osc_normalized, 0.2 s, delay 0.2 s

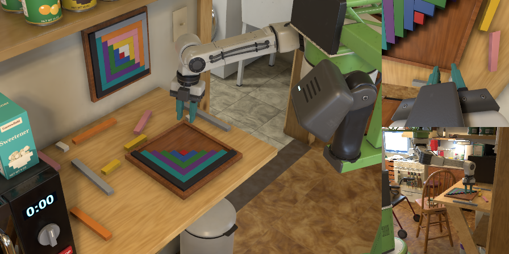R 485 -467 1057, 7 4 -100, 78 -62 3, 30. Base. Camera 878 679 1921, -27 -75 -60, -94 34 0

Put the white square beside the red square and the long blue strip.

[-0.048, -0.121, -0.020, 0.000, 0.038, -0.300, 0.37, 0.000, 0.000, 0.000]
